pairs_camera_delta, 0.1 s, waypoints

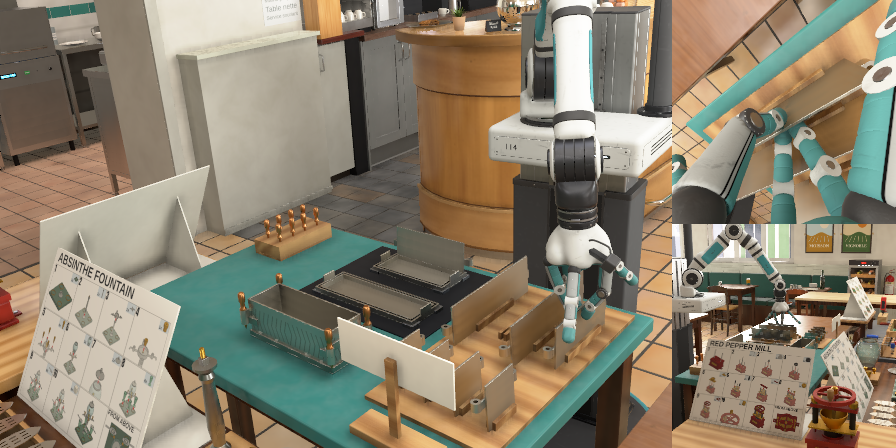R 400 139 1135, 14 94 31, -70 -13 70, 2, tips 0 -9 148, 110 -36 132, 6 7 151, -6 7 150, -112 -36 130. Base. Camera 1497, -9 -93 -37

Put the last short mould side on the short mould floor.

position x=+0 y=+1 z=+0 rotation rx=-0.1 ry=-0.5 rz=-0.2 grip=-2 thumb thumb_x=+0 thumb_y=+15 thumb_z=-12 index index_x=-4 index_y=+1 index_z=+4 middle middle_x=-11 middle_y=-13 middle_z=-14 ring ring_x=+10 ring_y=-12 ring_z=-13 little little_x=+6 little_y=+2 little_z=+5 | base forward=+0 left=+0 turn_left=+0.0
